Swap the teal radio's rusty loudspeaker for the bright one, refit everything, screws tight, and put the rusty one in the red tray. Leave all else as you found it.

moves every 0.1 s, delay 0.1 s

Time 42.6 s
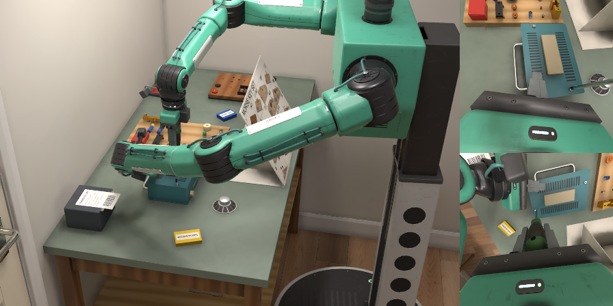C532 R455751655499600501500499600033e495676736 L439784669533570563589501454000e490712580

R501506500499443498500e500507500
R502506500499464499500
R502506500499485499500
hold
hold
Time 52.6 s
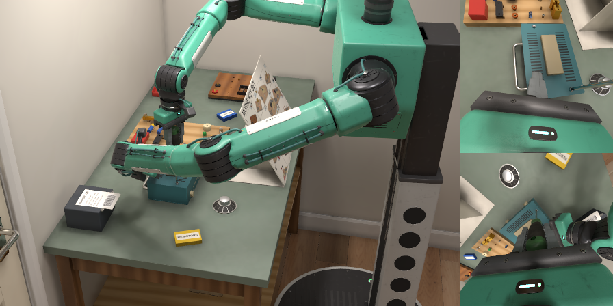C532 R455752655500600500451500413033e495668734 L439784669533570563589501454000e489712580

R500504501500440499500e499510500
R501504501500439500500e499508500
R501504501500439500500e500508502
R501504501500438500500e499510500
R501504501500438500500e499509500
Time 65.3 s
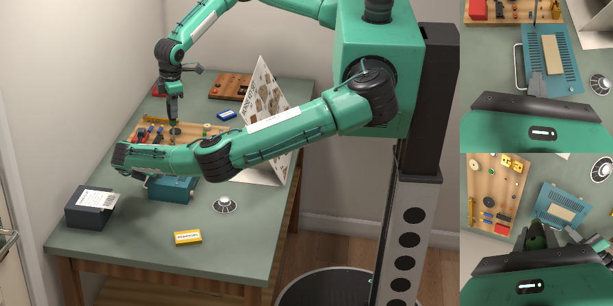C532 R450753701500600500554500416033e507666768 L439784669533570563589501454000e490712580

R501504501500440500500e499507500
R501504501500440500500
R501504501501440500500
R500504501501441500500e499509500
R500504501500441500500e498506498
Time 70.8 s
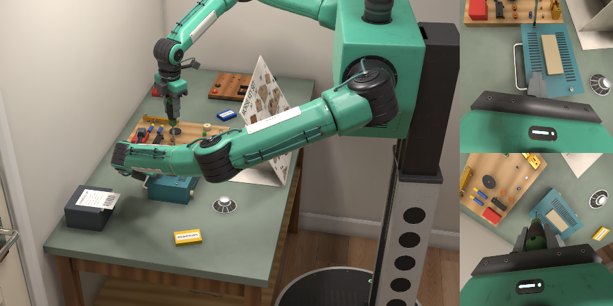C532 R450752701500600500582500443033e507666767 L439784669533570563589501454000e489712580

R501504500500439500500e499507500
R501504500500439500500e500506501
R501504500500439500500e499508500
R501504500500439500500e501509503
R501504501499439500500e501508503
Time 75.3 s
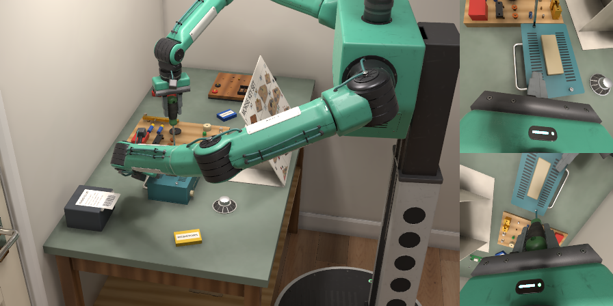C532 R450752701500600500415500448033e507659765 L439784669533570563589501454000e489712580

R500504500500440500500e499511502
R500504500500439500500e499512502
R500504500500439500500e499512502
R500504500500439500500e499511502
R500504500500439500500e499511502
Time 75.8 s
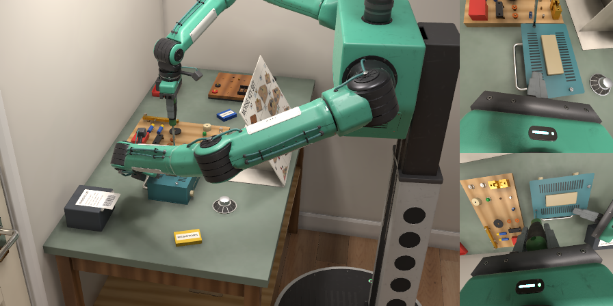C532 R450752701500600500508500400033e507663766 L439784669533570563589501454000e489712580

R500504500500439500500e499509501
R501504500500439500500e500509502
R501504500500439500500e500509502
R501504500500438500500e500509502
R501504500500439500500e500509502
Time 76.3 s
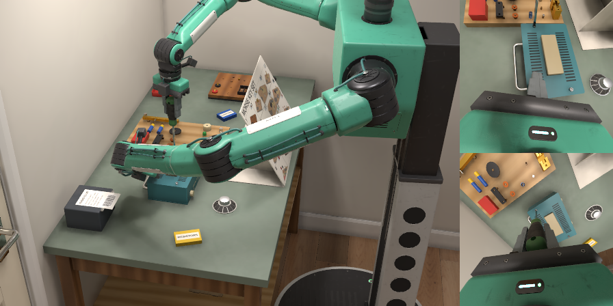C532 R450752701500600501593500463033e507666767 L439784669533570564589501454000e490712580

R501504500500439500500e500510502
R501504501500440500500e500510502
R501504501499438500500e500509502
R501504501499438500500e499507500
R501504500500440500500e500507501
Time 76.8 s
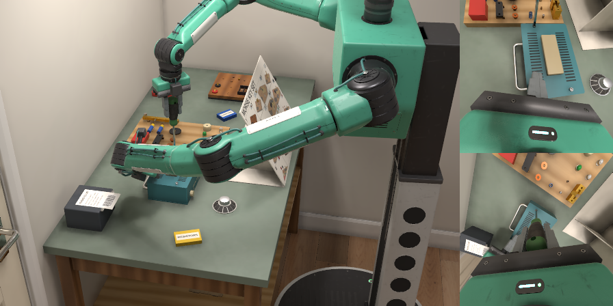C532 R450752701500600500575500566033e507668769 L439784669533570563589501454000e489712580

R501504500500439500500e499508500
R501504501500438500500e499507500
R500504501500438499500e501507502
R500504501500443499500e501507502
R501504501500464500500e500507501
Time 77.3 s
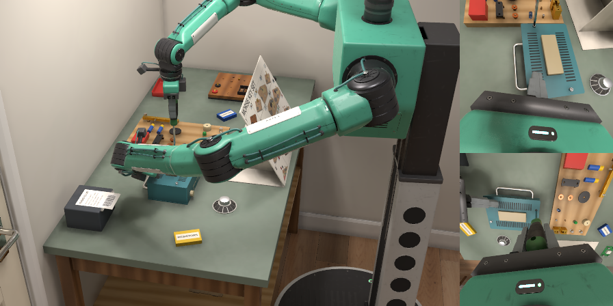C532 R450752701500600500476500597033e507670769 L439784669533570564589501454000e490712580

R501504501500486500500e499504499
hold
hold
R501499500500502500500
R501495500500509500500
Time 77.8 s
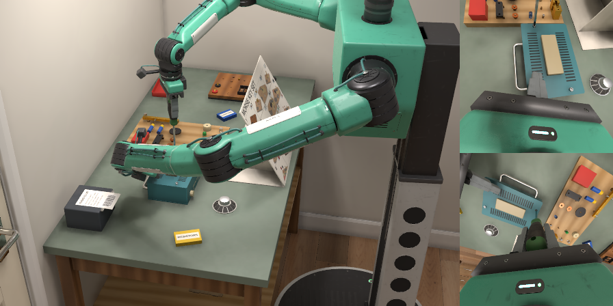C532 R450752701500600500465500594033e508670770 L439784669533570564589501454000e489712580

R500494500500528500500
R500497500500547500500e498496496
R501499500500557500500
R500499499500560500500e499495497
R500499499500560500500
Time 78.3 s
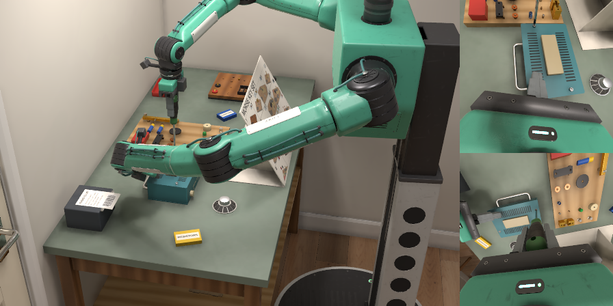C532 R450751701500600500545500589033e508668769 L439784669533570563589501454000e489712580

R500499499500560500500e498497496
R500500499500560500500
R500500500500559500500e498497496
R500500500500559500500
R500499500500559501500e499495497
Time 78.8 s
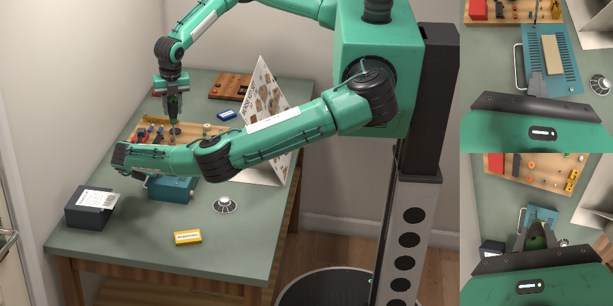C532 R450751701500600500600500501033e507666768 L439784669533570563589501454000e489712580

R500499500500560501500
R499499500500559500500e498495495
R500500501499559500500
R500499501500559500500e499496497
R500499501500559500500e498495495
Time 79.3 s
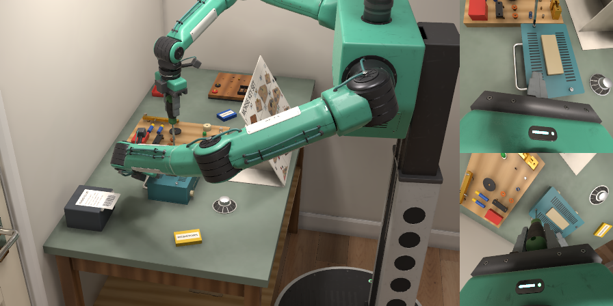C532 R450751701500600500546500411033e507663767 L439784669533570563589501454000e490712580

R500499500500560500500e498493494
R501500500499559500500
R500500500500559500500e499495496
R500500501500559500500
R501499500500559501500e499492495
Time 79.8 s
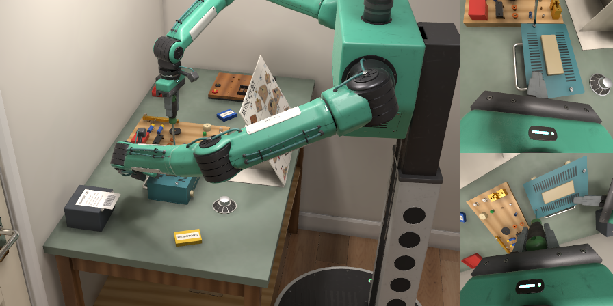C532 R449751701500600500442500419033e507659765 L439784669533570563589501454000e489712580

R501500501500559501500
R501500500500555500500e498492493
R501504500500536500500
R500506500500509500500
R500506500500477500500
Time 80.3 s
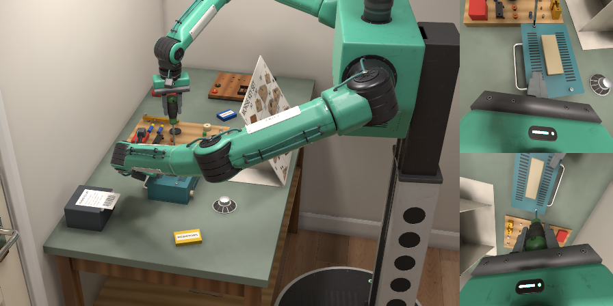C532 R450752701500600500402500478033e506656763 L439784669533570564589501454000e490712580

R500504500500453500500e499513503
R500504500500442500500e499511502
R500504500500439500500e499511502
R500504500500439500500e499512503
R500504500500439500500e499513503
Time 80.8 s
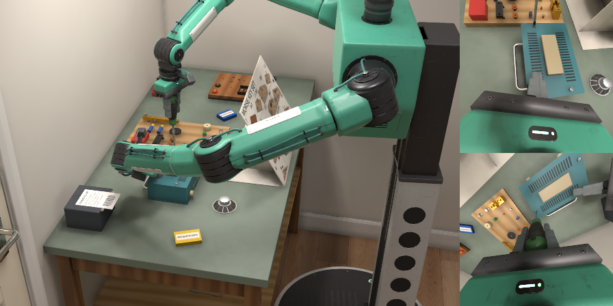C532 R450752701500600500465500406033e507661765 L439784669533570564589501454000e489712580

R500504500500439500500e499511502
R500504500500438500500e499512502
R500504500500439500500e499509501
R501504500500440500500e499509501
R501504500500439500500e499510501
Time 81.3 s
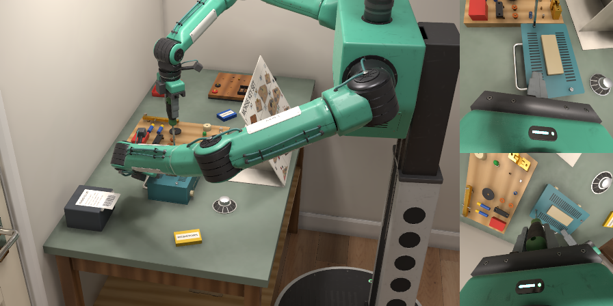C532 R450752701500600500567500426033e507664767 L439784669533570564589501454000e490712580

R501504500500438500500e500509502
R501504500500438500500e500509502
R501504500500439500500e500509502
R501504500500439500500e500510502
R501504501500438500500e500510502
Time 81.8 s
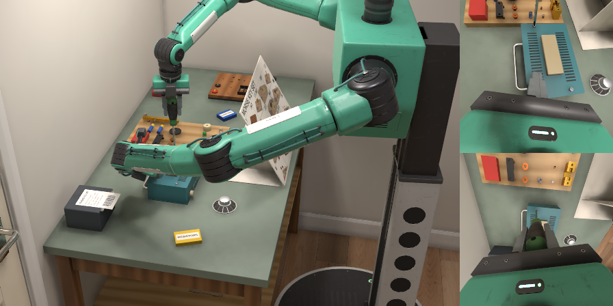C532 R450752701500600500596500528033e507667768 L439784669533570564589501454000e490712580

R501504501500439500500e499508500
R501504501500440500500e499507500
R501504501500440500500e499507500
R500504501500439500500e499508500
R500504501500439500500e500507501
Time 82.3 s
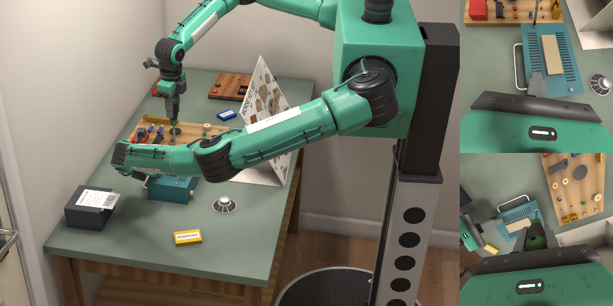C532 R450752701500600500518500598033e507669769 L439784669533570564589501454000e489712580

R500504501500443500500e500507501
R500504501500463500500
hold
hold
hold
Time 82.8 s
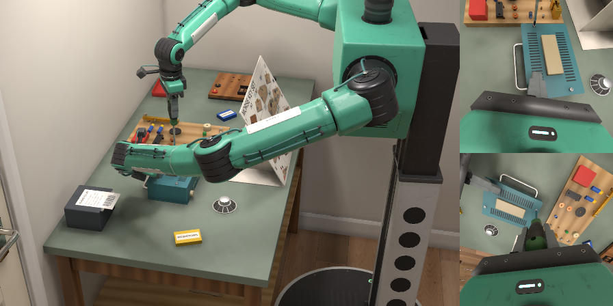C532 R450752701500600500464500593033e507670769 L439784669533570564589501454000e489712580

R501499500500502500500
R501495500500508500500
R501494500500528500500
R501496500500548500500e499497498
R500499499500557500500e499495497
R500499499500560500500
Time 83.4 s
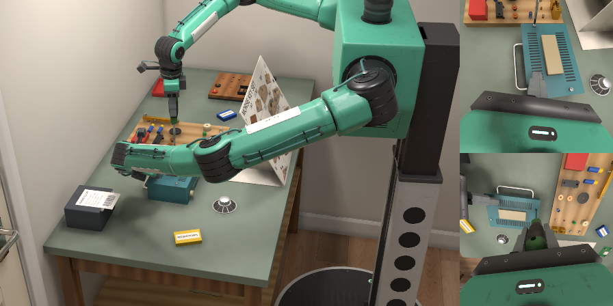C532 R450751701500600500513500599033e508668769 L439784669533570563589501454000e490712580

R500500499500559500500e499496497
R500500499500558500500
R500499499500559500500e498497496
R499499500500560500500e498494495
R499499500500559501500
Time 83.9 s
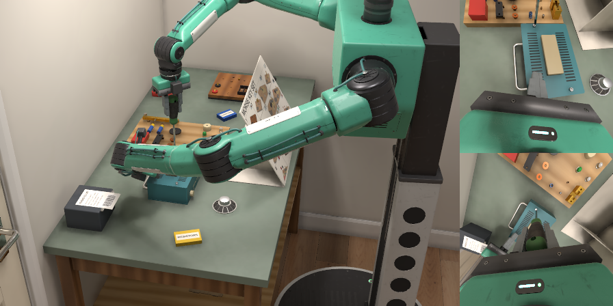C532 R450751701500600500594500534033e507666768 L439784669533570563589501454000e489712580

R499499500500560500500
R500500501500560500500e498497496
R500500501500559500500
R500500500500559500500e498495495
R500500500500560500500
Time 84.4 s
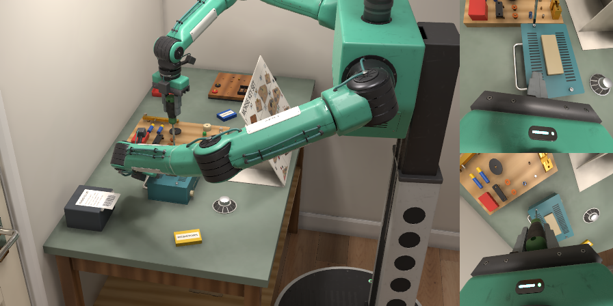C532 R450751701500600500572500431033e507663767 L439784669533570563589501454000e490712580

R500499500500559500500e499492495
R500499501500560500500
R500499501500560501500
R501499501500559501500e499494496
R501499501499559500500
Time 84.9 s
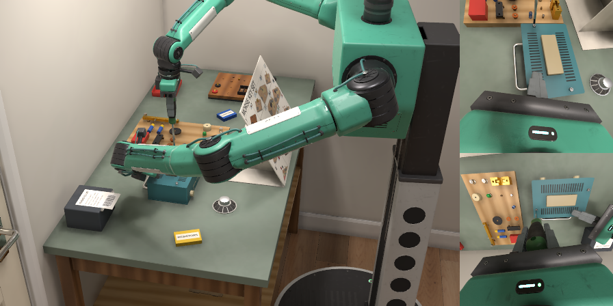C532 R449751701500600500471500404033e507659765 L439784669533570564589501454000e489712580

R501500500499559500500e499492495
R501500500500559500500
R501500500500556500500e498493493
R501504500500535500500
R500507500500509500500
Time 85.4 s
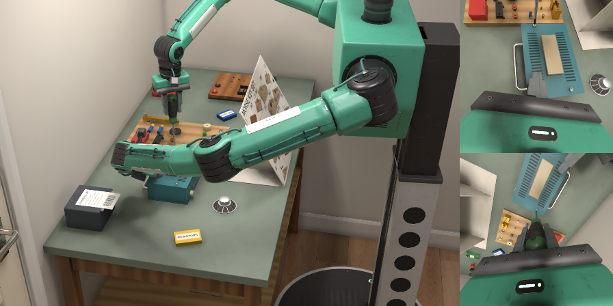C532 R450751701500600500403500476033e507655763 L439784669533570564589501454000e489712580

R500506500500478500500
R500505500500453500500e498512502
R500504500500442500500e499511503
R500504500500440500500e499512503
R500504500500438500500e499513503
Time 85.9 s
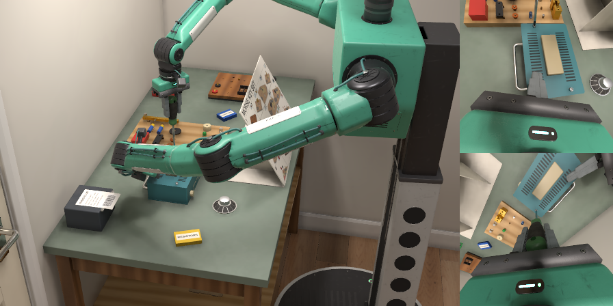C532 R450752701500600500436500424033e506659764 L439784669533570564589501454000e490712580

R500504500500439500500e499511502
R500504500500439500500e499511502
R500504500500440500500e499512502
R500504500500439500500e499512502
R500504500500439500500e499512502
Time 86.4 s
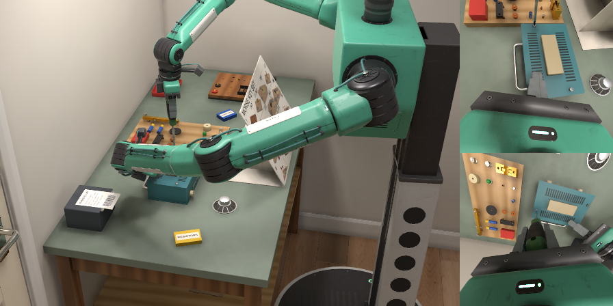C532 R450752701500600500540500408033e507663766 L439784669533570564589501454000e489712580

R501504500500439500500e499509501
R501504500500439500500e500509502
R501504500500438500500e500509502
R501504500500438500500e500508502
R501504500500438500500e500509502
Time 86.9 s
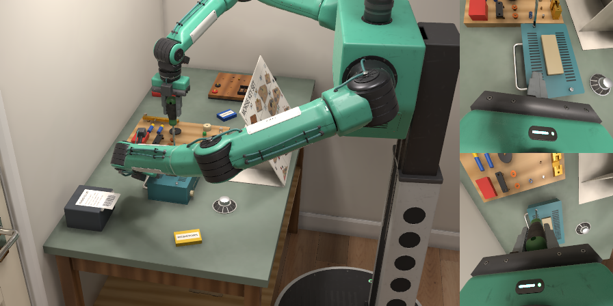C532 R450752701500600501600500496033e507666767 L439784669533570564589501454000e489712580

R501504500500440500500e500510502
R501504501499439500500e500508502
R501504501499438500500e501507503
R501504501500438500500e500507501
R501504501500440500500e499508500
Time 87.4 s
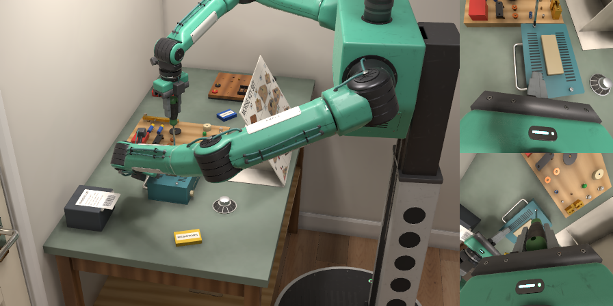C532 R450752701500600500548500588033e507668768 L439784669533570564589501454000e489712580

R501504501500440500500e501508503
R501504501500444500500e499508500
R501504501500463500500e500506501
R500504501500485500500e499504499
hold
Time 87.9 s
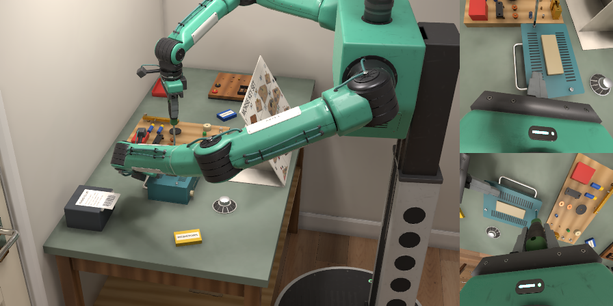C532 R450752701500600500465500594033e508670769 L439784669533570564589501454000e490712580

R500504500500499500500
hold
R501503500500500500500
R501499501500502500500
R501495501500508500500
R501494500500528500500
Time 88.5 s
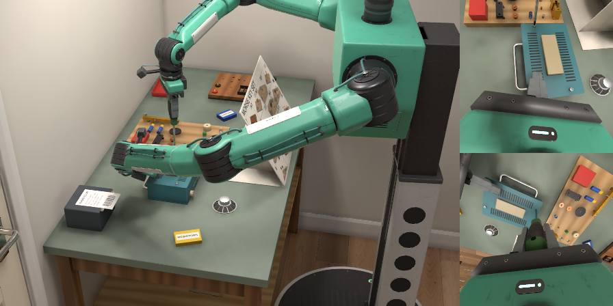C532 R450752701500600500467500594033e508669770 L439784669533570564589501454000e489712580

R501496499500548500500e498496496
R500499499500557500500e498497496
R499499499500559500500e498497496
R500500499500559500500
R500500499500559500500e499496497
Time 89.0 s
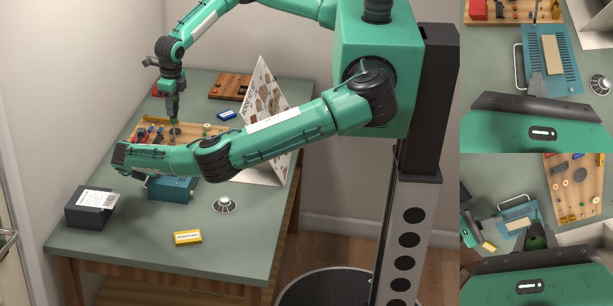C532 R450750701500600500554500584033e507667769 L439784669533570563589501454000e489712580

R500500499500560500500
R499499499500560500500e498495495
R500500500500559500500
R500499501500558501500e499495497
R500500501500559500500
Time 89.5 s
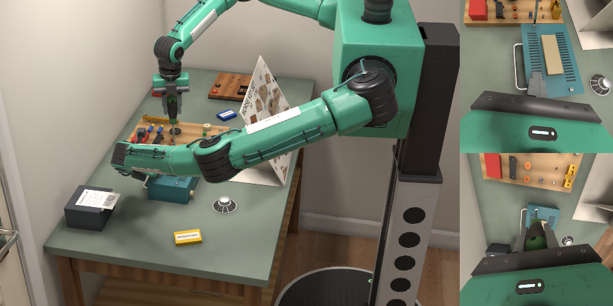C532 R450751701500600500599500490033e507664768 L439784669533570564589501454000e489712580

R499499500500560500500e499494496
R499499500500559500500
R500499500500560500500e499494496
R501500501500560500500
R500499501500560501500e499494496
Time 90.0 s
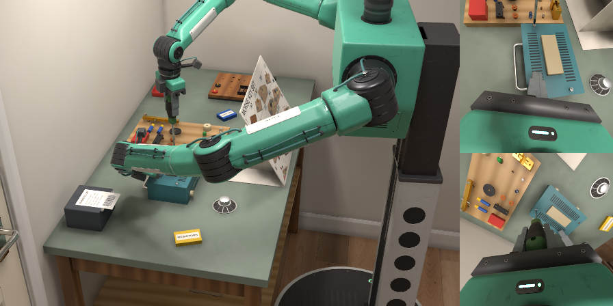C532 R450751701500600500536500407033e507661766 L439784669533570564589501454000e490712580

R500500501500560501500e499492495
R501499500499559500500
R501500500499560500500e499493495
R501499501500559500500
R501499501500559500500e498492493
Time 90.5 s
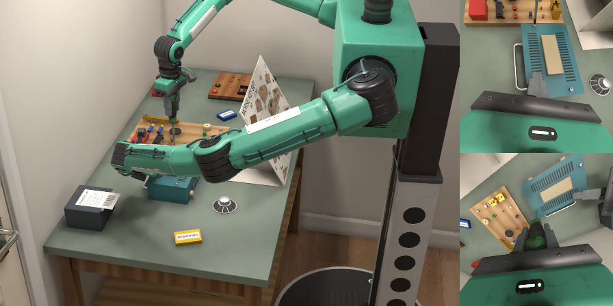C532 R450751701500600500433500425033e507656764 L439784669533570563589501454000e489712580

R501500500500556500500
R501504500500536500500
R500507500500510500500
R500506500500477500500e498507499
R500504500500453500500e498510501
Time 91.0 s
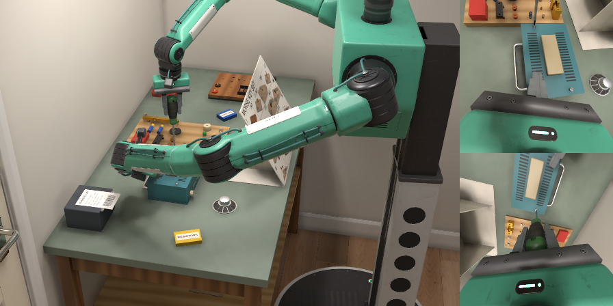C532 R450752701500600500403500474033e506655763 L439784669533570564589501454000e489712580

R500504500500442500500e499513504
R500504500500439500500e499514504
R500504500500438500500e499513503
R500504500500438500500e499512503
R500504500500439500500e499512503
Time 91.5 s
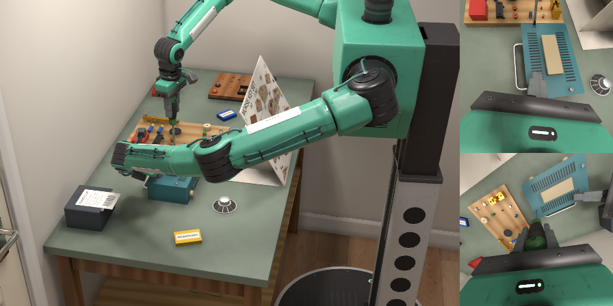C532 R450752701500600500475500403033e507660765 L439784669533570564589501454000e490712580

R500504500500439500500e499511502
R500504500500439500500e499512502
R500504499500440500500e500511503
R501504499500439500500e499510501
R501504500500439500500e500509502
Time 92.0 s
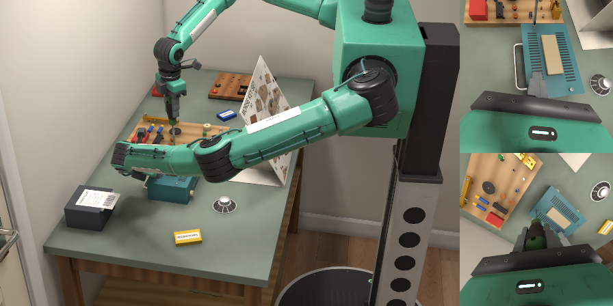C532 R450752701500600500575500434033e507664766 L439784669533570564589501454000e490712580

R501504500500439500500e500511503
R501504500499439500500e500510503
R502504500500439500500e500509502
R502504500500439500500e500507501
R501504501500439500500e500509502
